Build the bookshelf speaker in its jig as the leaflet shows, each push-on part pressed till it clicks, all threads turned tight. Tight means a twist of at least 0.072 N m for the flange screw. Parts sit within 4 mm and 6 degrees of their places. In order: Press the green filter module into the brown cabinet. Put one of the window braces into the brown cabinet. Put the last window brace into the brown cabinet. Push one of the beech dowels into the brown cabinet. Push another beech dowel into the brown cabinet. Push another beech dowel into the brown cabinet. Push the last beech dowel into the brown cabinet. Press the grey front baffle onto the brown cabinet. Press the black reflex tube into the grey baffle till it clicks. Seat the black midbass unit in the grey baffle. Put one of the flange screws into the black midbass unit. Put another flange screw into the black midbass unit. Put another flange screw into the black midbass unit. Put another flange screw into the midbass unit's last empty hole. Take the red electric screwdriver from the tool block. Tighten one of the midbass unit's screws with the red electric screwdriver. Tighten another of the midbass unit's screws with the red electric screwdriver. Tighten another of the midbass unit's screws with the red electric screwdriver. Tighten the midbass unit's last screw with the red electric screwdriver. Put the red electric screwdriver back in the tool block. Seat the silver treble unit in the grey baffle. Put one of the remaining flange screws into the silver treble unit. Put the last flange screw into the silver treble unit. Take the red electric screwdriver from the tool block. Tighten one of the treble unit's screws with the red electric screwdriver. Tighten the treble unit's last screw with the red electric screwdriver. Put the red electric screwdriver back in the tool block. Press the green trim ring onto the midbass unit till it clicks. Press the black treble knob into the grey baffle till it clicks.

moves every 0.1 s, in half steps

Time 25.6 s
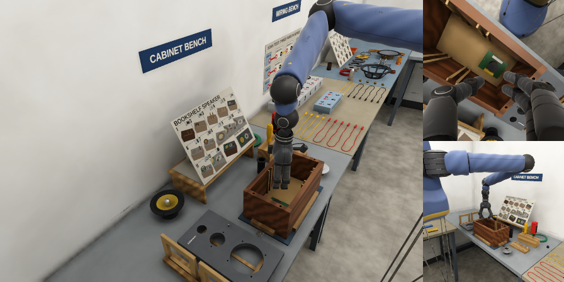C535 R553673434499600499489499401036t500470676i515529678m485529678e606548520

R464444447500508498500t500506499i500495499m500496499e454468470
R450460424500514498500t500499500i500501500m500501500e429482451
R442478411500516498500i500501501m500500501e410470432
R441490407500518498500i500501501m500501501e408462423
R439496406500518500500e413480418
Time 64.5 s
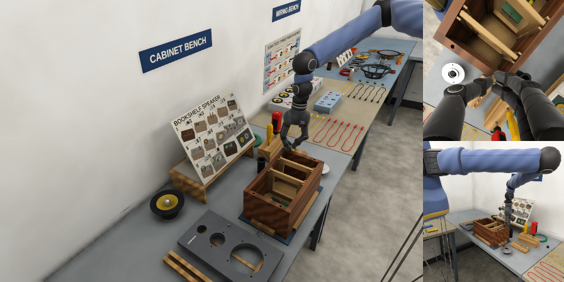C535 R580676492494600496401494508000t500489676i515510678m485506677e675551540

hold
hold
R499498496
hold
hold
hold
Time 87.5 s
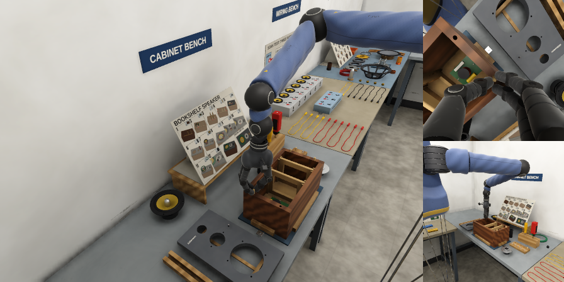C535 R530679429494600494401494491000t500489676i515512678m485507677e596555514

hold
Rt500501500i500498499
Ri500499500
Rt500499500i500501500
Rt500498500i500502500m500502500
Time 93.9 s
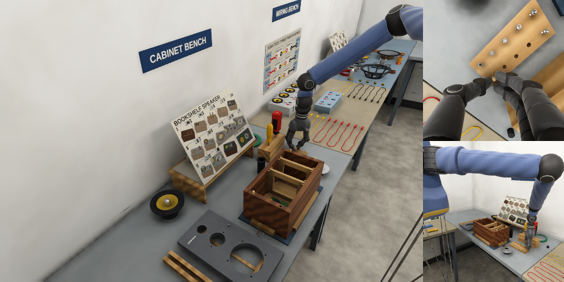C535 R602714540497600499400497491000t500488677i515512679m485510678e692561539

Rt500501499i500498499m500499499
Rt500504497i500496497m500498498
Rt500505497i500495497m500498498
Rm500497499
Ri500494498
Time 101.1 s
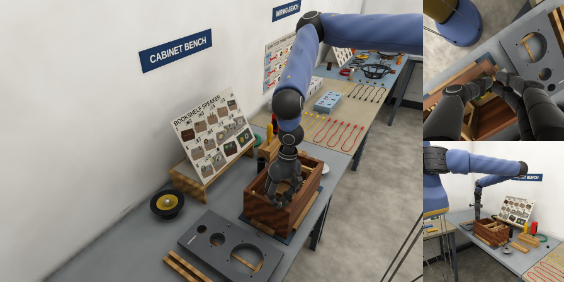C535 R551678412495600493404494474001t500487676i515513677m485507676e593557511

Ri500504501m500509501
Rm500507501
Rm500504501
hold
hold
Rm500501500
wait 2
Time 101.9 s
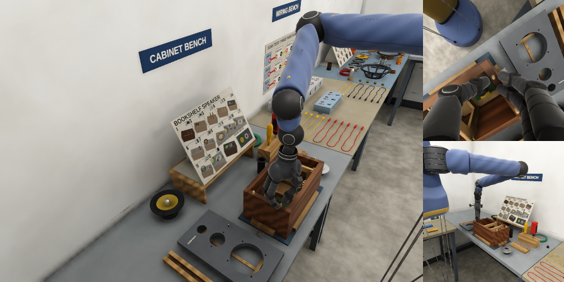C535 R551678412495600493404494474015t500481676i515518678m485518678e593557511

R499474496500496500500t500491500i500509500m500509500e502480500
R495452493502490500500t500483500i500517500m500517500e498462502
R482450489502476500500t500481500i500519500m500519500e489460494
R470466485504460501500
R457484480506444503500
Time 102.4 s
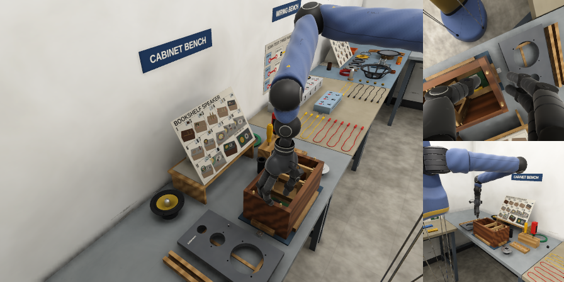C535 R547669410496600494410494458053t500461676i515536678m485536678e590549509

R451502475506436503500
R449512475504432501500
R449518477504432501500e461494465
R451522477506432503500e461494465
R451522477506432503500e462498463
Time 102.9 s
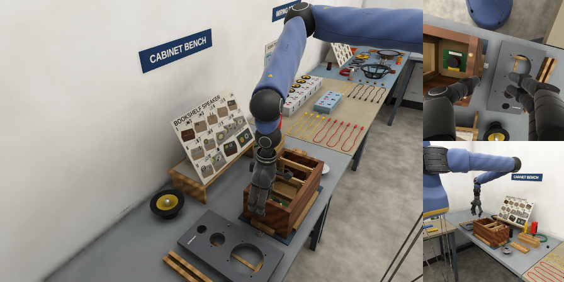C535 R533674404498600496457495410057t500460676i515539678m485539678e578548499

R451522475504432503500
R449522475504432503500
R449522477504432503500e463496457
R451522477504432503500e463492455
R451522477504432503500e465494455
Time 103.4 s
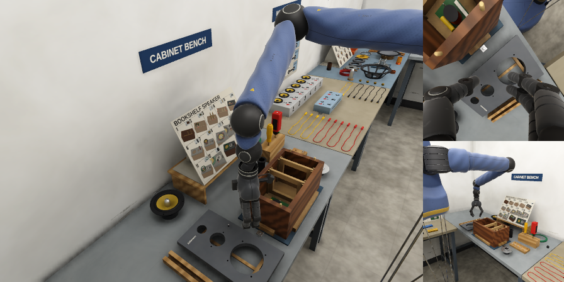C535 R519681399499600498519498402057t500460676i515539678m485539678e567547486

R449524477504434503500e464496451
R449530477504432501500
R451536477504432501500
R455554478502438500500
R461564481502446500500
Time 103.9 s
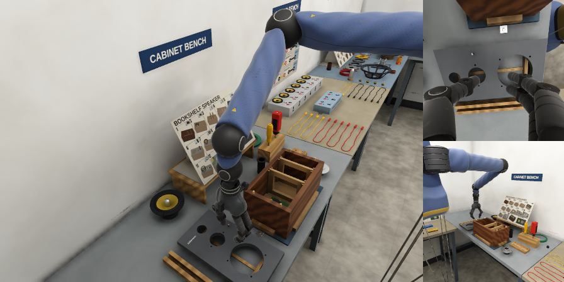C535 R505692393501600499571499430057t500460676i515539678m485539678e557548472

R476566488502466502500
R491556492500484502500e489536480
R500532498
hold
hold
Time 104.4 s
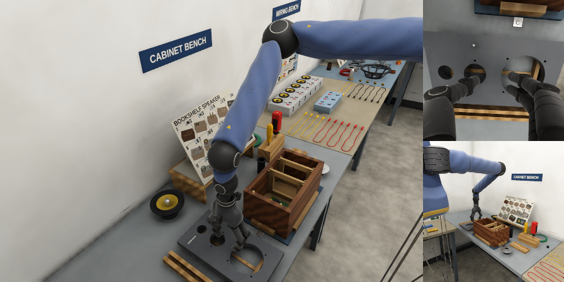C535 R503702393501600500579499439057t500460676i515539678m485539678e554554466

R501514496
R501532494
R501538494
R501534496
R500530498
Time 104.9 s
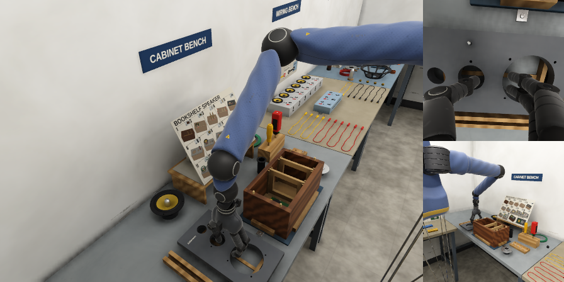C535 R503711392501600500579499439057t500460676i515539678m485539678e554560465

R502526498
R503514496
R501504496
hold
R500498498t500504500i500495500m500496500
Rm500495500
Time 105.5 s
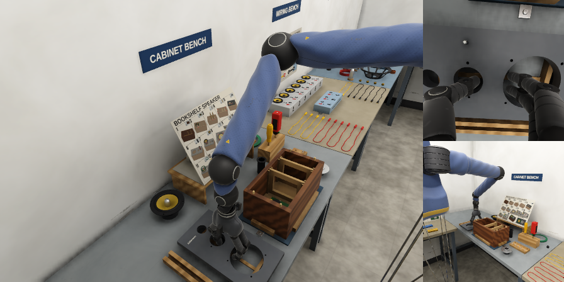C535 R503714392500600500579500439055t500460676i515538678m485538678e554563464

Rt500505500i500495500m500495500
Rt500504500i500494500m500495500
Rt500504500i500494500m500495500
Rt500504500i500494500m500495500
Rt500504500i500499500m500499500
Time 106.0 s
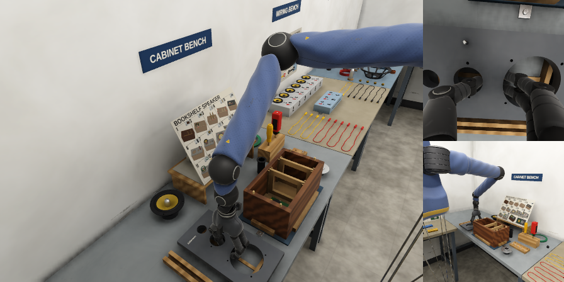C535 R503714392500600499579499439041t500467676i515530679m485531678e554563464

Rt500504501m500501500
Rt500510497i500490497m500491498
Rt500521492i500480493m500481494
Rt500530487i500473490m500473491
Ri500474491
Ri500474491
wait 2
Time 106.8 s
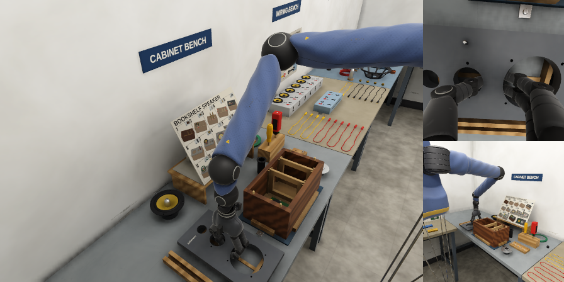C535 R503714392500600499579499439036t500471676i515528678m485529678e554563464

R500480498e498486500
R502460498e499470504
R502434498
R504414501502502500500
R510400504502506500500
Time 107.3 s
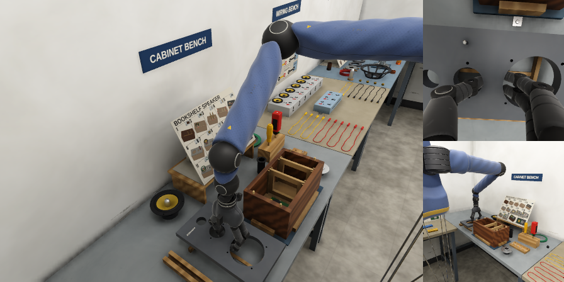C535 R504700393500600500578500438036t500470676i515528678m485529678e554555467

R515392509500510500500
R521392518500516500500e525434541
R530398525500522498500e529434542
R539406533500528498500e538444551
R546420538500532498500e543458556
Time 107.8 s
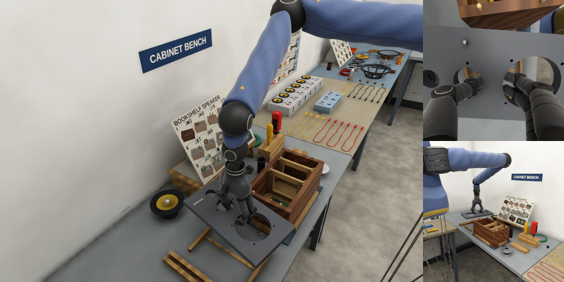C535 R511674400499600500565500424036t500470676i515528678m485529678e562538478

R549434545500534498500e547468559
R551450545500536498500e547478557
R551462545500538498500e547486555
R551470543500538498500e548492553
R551478543500536498500e550496553
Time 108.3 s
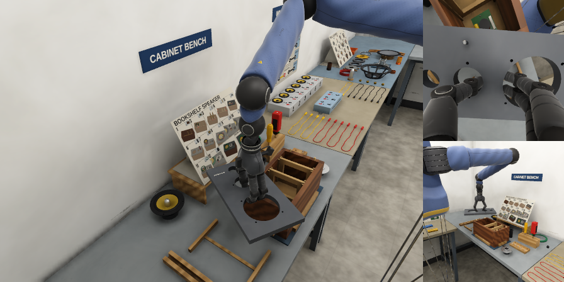C535 R523665411499600500539500408036t500470676i515528678m485529678e575531494

R551484543500536500500e550502551
R551488545500536500500e551500547
R551492545500536500500
R551494543500536498500
R551494543500536498500
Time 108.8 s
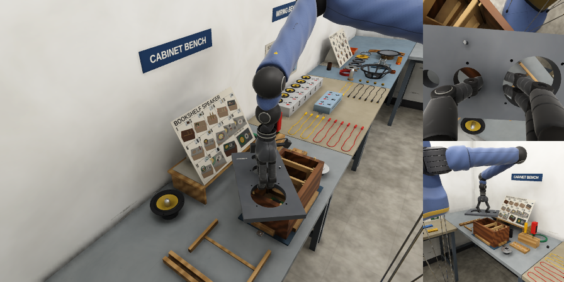C535 R538663425499600499502499400036t500470676i515528678m485529678e589532507

R551496543500536498500
R549496545500536500500e558506542
R551496545500536500500e560504541
R551496543500536498500e560506539
R551496543500536498500e563508537
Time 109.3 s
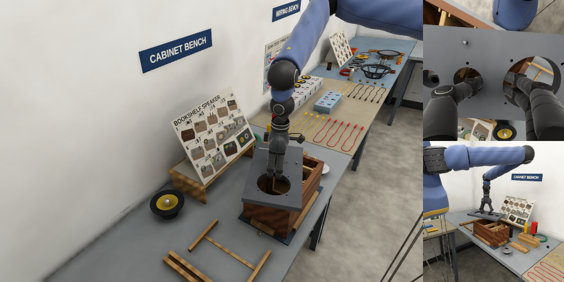C535 R552664438500600499469499405036t500470676i515528678m485529678e605534519

R549494545500536500500e569506538
R549500545500536500500e569510536
R550508541500534498500e565518534
R543520534502528498500e552524527
R532528526502522500500e541522521
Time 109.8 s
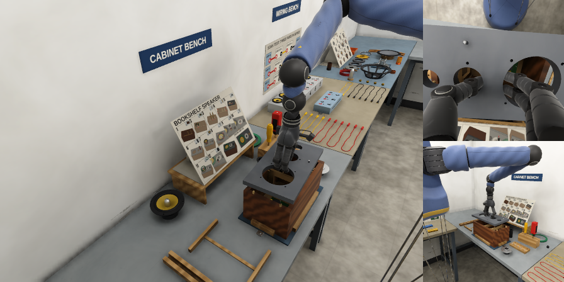C535 R564668449499600500442499419036t500470676i515528678m485529678e621537528

R518536513500514500500e521526510
R506534503e509530506
R502520498e504518503
hold
R503494496
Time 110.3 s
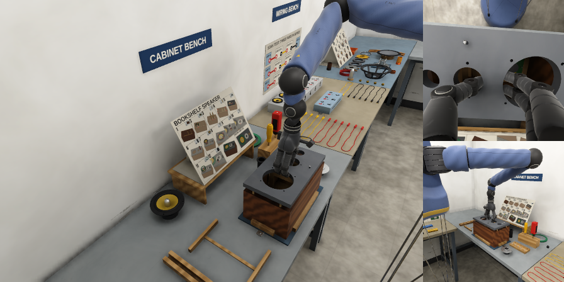C535 R565675451499600499439499421036t500470676i515528678m485529678e623542529

hold
hold
R501496496
R501498496
hold
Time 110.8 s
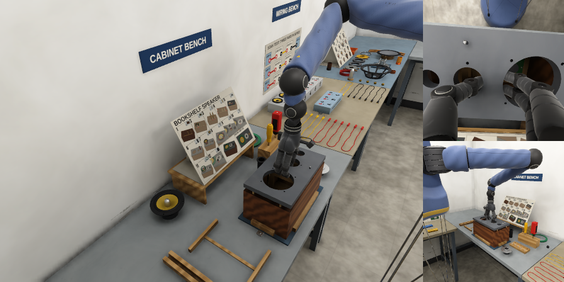C535 R565675451499600499439499421036t500470676i515528678m485529678e623542529

hold
hold
R501502496
R501510496
R500508498
R500498498
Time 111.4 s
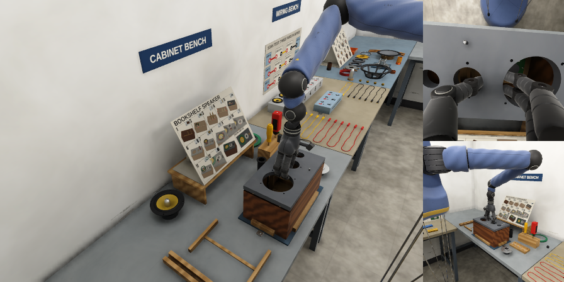C535 R565678451499600499439499421036t500470676i515528678m485529678e623544529

hold
Rt500530487i500475492
hold
hold
hold
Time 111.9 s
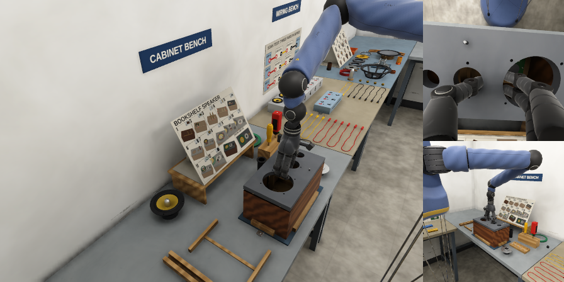C535 R565677450499600499439499421036t500471676i515528678m485529678e623544529

hold
hold
hold
R501502496
R501510496
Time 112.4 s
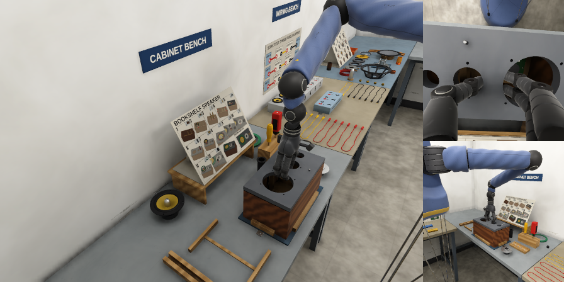C535 R565679450499600499439499421036t500470676i515528678m485529678e623544529

R502514498
R500514498
R500522498
R500528498
hold
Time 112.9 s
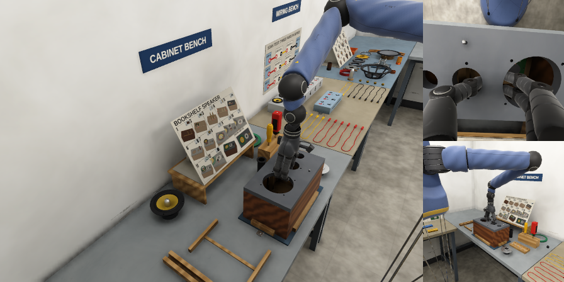C535 R565680450499600500439499421035t500470675i515527677m485528677e622546529

hold
R502514498
R502506498e502504500
R503498496e502496500
R501490496
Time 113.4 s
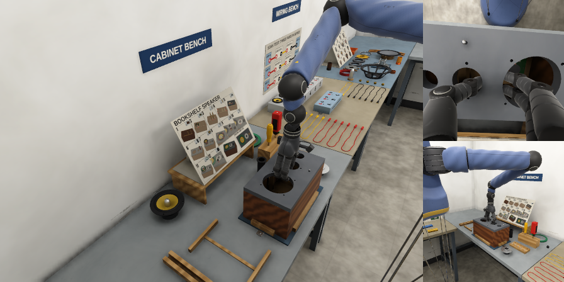C535 R565680450499600499439499421035t500470675i515527678m485528677e622546529

R501490496
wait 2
R501494496t500516495i500487496m500488497
Rt500500499i500499500m500499500
Rt500499500i500501500m500501500
Rt500498500i500503500m500503500
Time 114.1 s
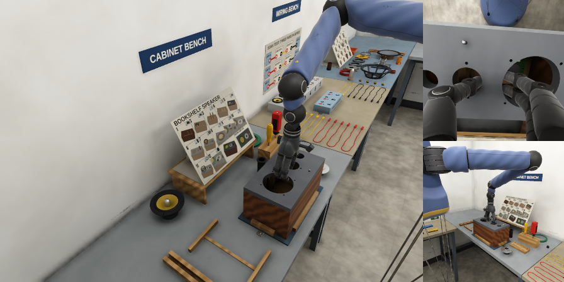C535 R565679450499600499439499421040t500467676i515529678m485530678e622545529

R502496498t500498500i500503500m500503500
R502498498
Ri500502500m500502500
Ri500504500m500502500
Rt500500501
Rt500499501
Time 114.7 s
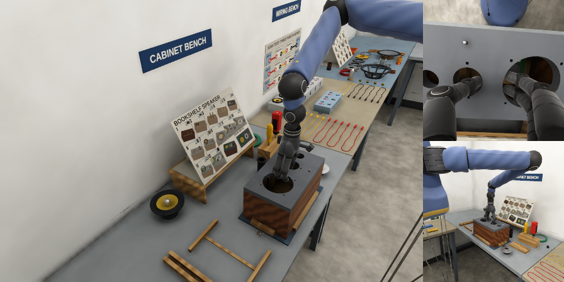C535 R565679450499600499439499421046t500465676i515534678m485533678e622545529

Rm500501500
hold
hold
R501470496
R500442498t500497500i500503499m500503500
R496432510e523458506
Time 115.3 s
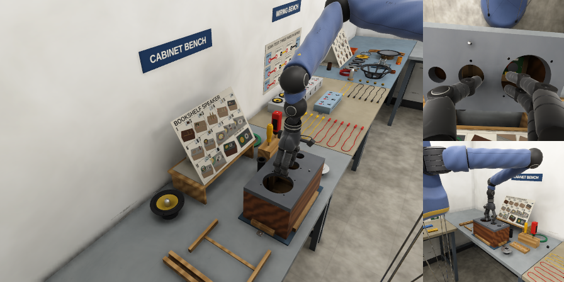C535 R565672451499600499439499421050t500463677i515536678m485536678e624542529

R494440525t500497500i500503500e529460507
R483458554e546474516
R474480579m500501500e550490517
R469500596e550500517
R468514602
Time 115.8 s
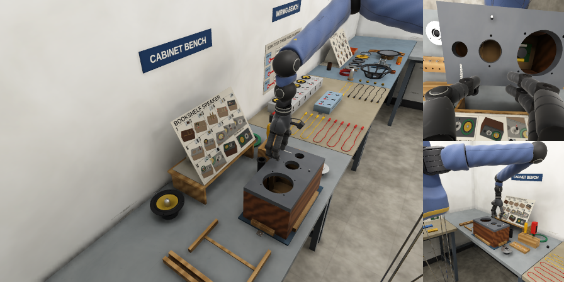C535 R559666470500600499439499421054t500461677i515538678m485537678e634535532

R471522600
R471528598
R472540593e510520504
R473552587504500501500
R476570571
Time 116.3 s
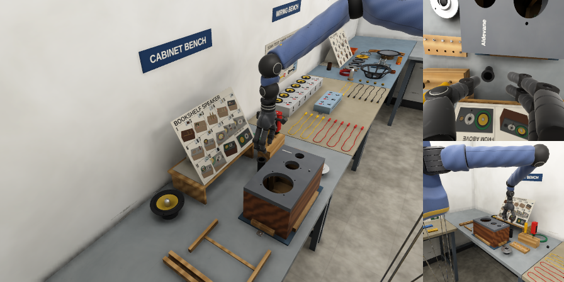C535 R551677496500600499439500421054t500461677i515538678m485537678e639540534

R485584552
R491576527e484540497
R497560508
R501532496
hold
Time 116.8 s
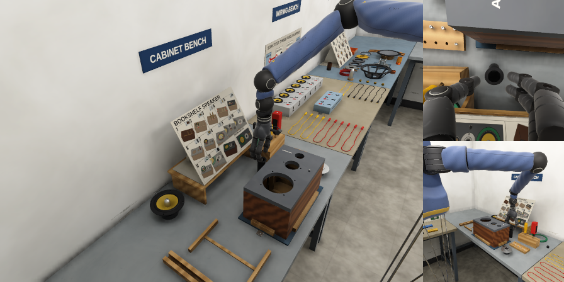C535 R549693502500600500439500421054t500461677i515538678m485537678e636549534

hold
hold
R500514498500500500500
R502530498
R503536496
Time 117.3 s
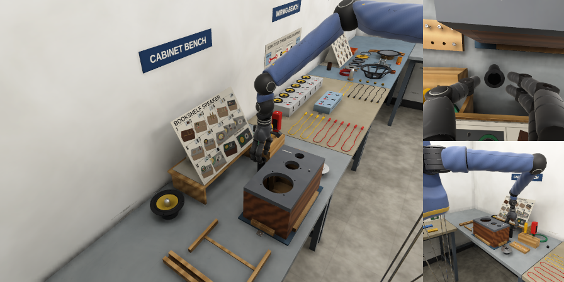C535 R550697501500600500439500421054t500461677i515538678m485537678e635551534

R501528496
R501516496
hold
hold
R502496498t500504500i500496500m500496500
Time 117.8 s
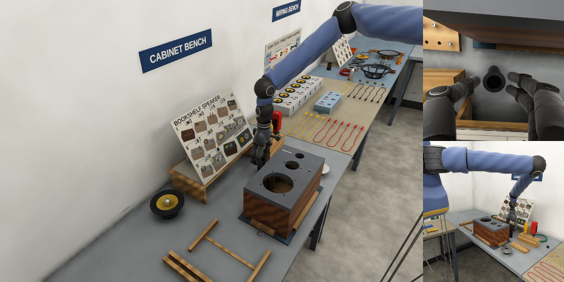C535 R550701501500600500439500421054t500461677i515538678m485537678e634554533

Rt500505500i500495500m500495500
Rt500505500i500495500
Rt500505500i500495500m500495500
Rt500505500i500495500m500496500
Rt500505500i500499500m500495500
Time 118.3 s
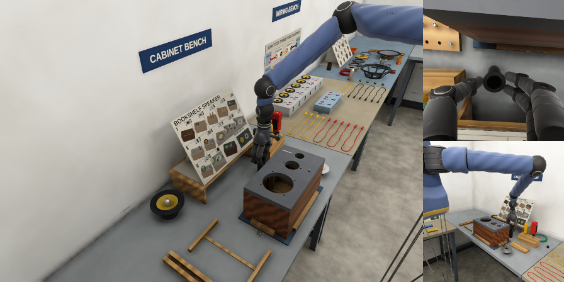C535 R550701501500600500439500421042t500468677i515532678m485531678e634554533

Rt500502500i500498500m500499500
Rt500508498i500493498m500495499
Rt500513496i500489497m500491497
Rt500515495i500488497m500489497
Rt500515495i500487497m500488497
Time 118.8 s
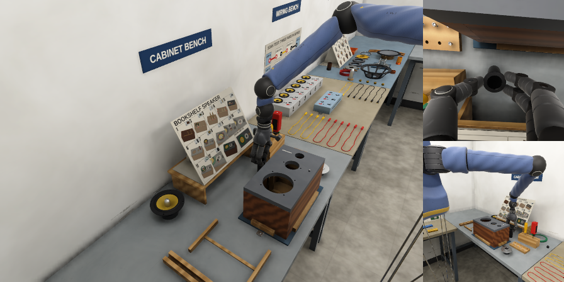C535 R550701502500600500439500421038t500470676i515531678m485530678e634554533

hold
hold
R501470496
R501440496e511468506
R503412496e517452505
R505398493e523448506
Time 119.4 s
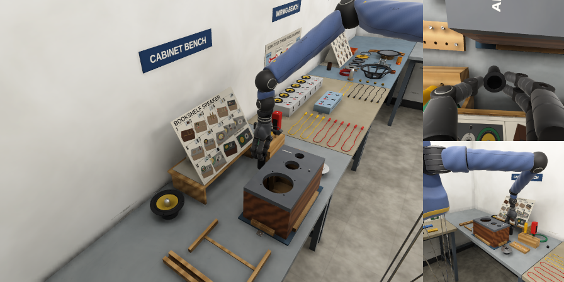C535 R550693501499600500439500421038t500470676i515530678m485530678e637547534

R510390490
R514388488
R521390483e532450503
R526392476
R540398468
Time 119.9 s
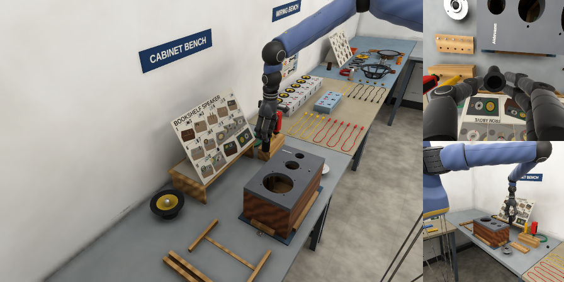C535 R554662498499600500439499421038t500470676i515530678m485530678e647533536

R554410458
R568434447e550478506
R582458439e552486507
R588478434e550498506
R589492432e547508508
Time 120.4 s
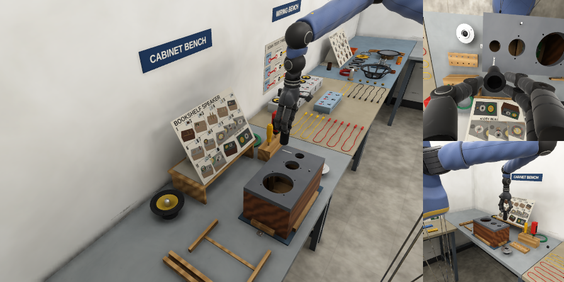C535 R570647487499600501439500421038t500470676i515530678m485530678e661528537

R575508442e534514506
R554526457e519518505
R531540475
R512540488
R503524494
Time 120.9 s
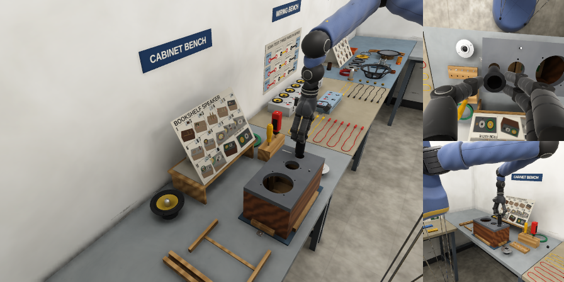C535 R585654476500600500439500421038t500470676i515530678m485530678e664532538

R503506496
hold
hold
R503500494
R501504494
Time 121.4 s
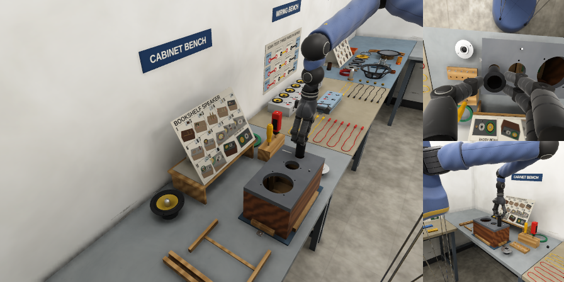C535 R585655476500600500439500421038t500470676i515530678m485530678e664533538

hold
R501500496
hold
hold
hold
R501498496
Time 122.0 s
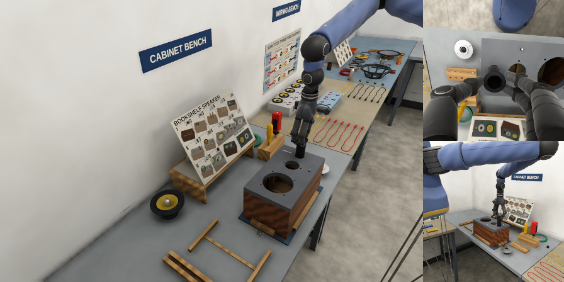C535 R585656475500600500439500421038t500470676i515530678m485530678e663533538

R501506496
R501512496
hold
hold
hold
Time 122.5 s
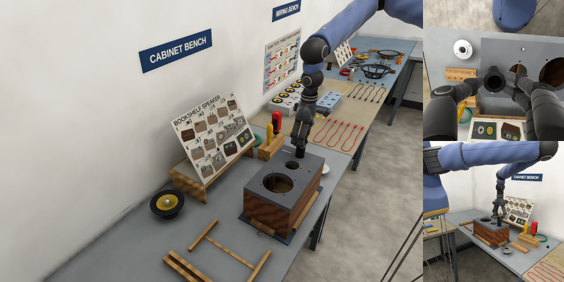C535 R585658475500600500439500421038t500470676i515530678m485530678e663534539

hold
R502522498
R502546498
R502558498e495526503
R500554498
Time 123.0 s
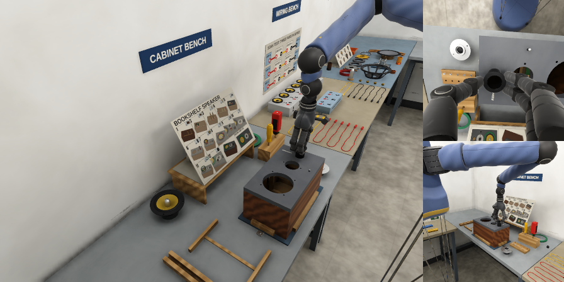C535 R586668476500600500439500421038t500470676i515530678m485530678e661538539

R500542498
R503530496
R503514496
hold
hold
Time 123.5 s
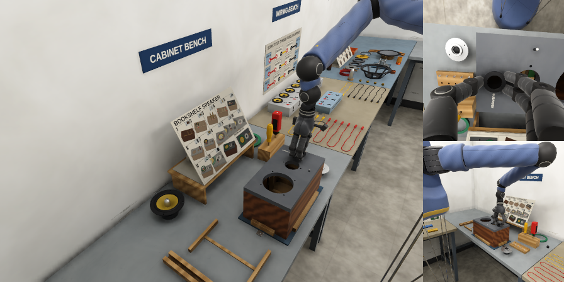C535 R586674476500600500439500421038t500470676i515530678m485530678e659542539

Rt500511497i500490498m500491498
Rt500504499i500497499m500497499
Rt500499500i500501500m500501500
Rt500498500i500502500m500502500
Rt500497500i500503500m500503500
Rt500496500i500504500m500504500
